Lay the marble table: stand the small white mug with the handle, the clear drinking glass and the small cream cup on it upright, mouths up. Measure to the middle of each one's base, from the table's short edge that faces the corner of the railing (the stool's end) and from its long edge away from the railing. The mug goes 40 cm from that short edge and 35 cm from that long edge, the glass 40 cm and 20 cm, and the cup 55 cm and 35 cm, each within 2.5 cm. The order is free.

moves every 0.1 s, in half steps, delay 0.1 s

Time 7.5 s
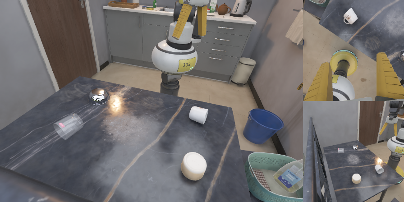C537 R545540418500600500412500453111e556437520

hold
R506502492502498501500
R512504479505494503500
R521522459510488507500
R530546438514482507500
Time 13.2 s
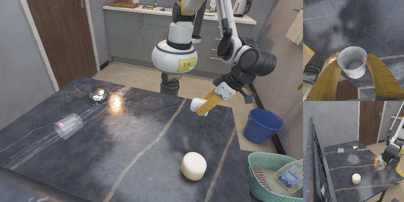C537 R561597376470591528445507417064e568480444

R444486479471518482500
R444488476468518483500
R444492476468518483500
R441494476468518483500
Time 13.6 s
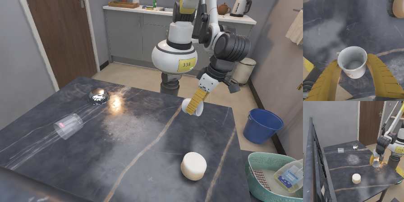C537 R550595371484598510435497424064e559471450

R443496477470516484500
R444496476470518484500
R442496475468518483500
R443498477469518481500
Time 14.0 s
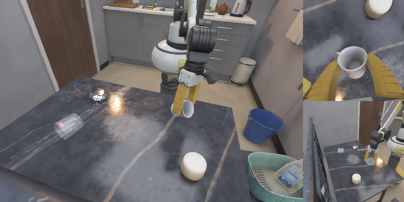C537 R538594366497599489425491435064e550466455

R443500477469518481500
R441500476468518483500
R441500476470518484500
R444502476470518484500
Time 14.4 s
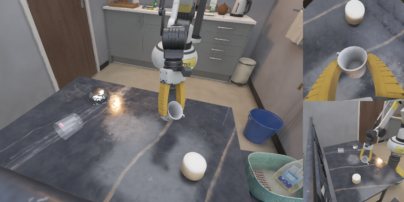C537 R526594361507594467416488447064e541464457

R443506477469518481500
R441506476469518481500
R443506477470518484500
R445510477470518484500
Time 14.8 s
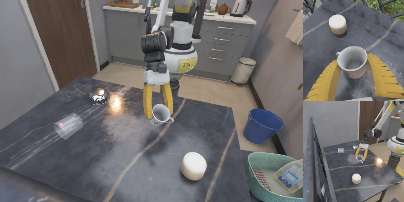C537 R514595356513584447408489461064e532467457

R443514477468518483500
R443516477469518481500
R446520480471518482500
R450524480473518483500
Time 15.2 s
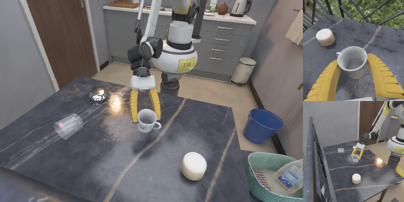C537 R502598351514568428403494476064e522475454

R455528484476514486500
R465530488482510490500
R477530491491506496500
R489528495
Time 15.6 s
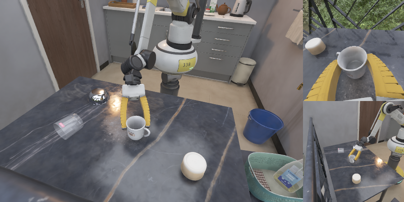C537 R494604348512554417401500485064e514487450

R494520498500500500500
R497512501
hold
hold
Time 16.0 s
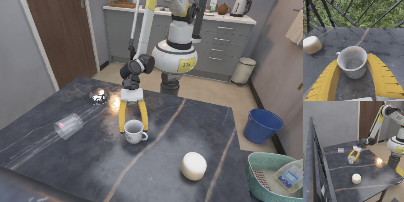C537 R492608348512553416401500486064e512492449

hold
R500500500500500500540
R500500500500500500540
R500500500500500500540
R500498500500500500540
R500500500500500500540
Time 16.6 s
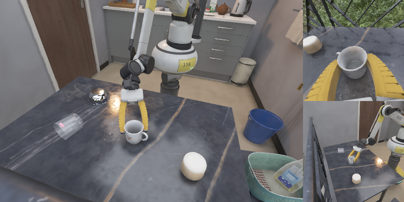C537 R492608348512554416401500486070e512492449

R500500500500500500531
hold
hold
R500498500
R499486504
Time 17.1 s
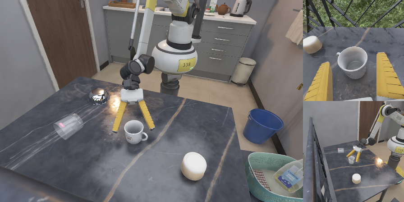C537 R492608348512554416401500486111e512492449

R499468509
R497442518
R498426520
R497434518
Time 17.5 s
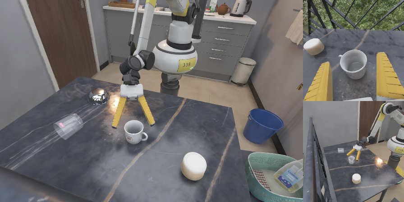C537 R492602349512554417401500486111e513486452

R499454512
R499478504
hold
hold
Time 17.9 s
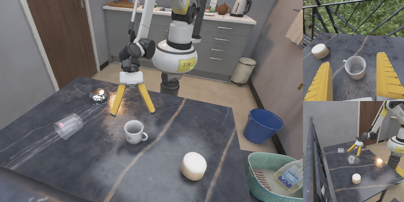C537 R492591352512554417401500486111e515477457

hold
R488490504504506498500
R473482508511512498500
R447480510517518497500
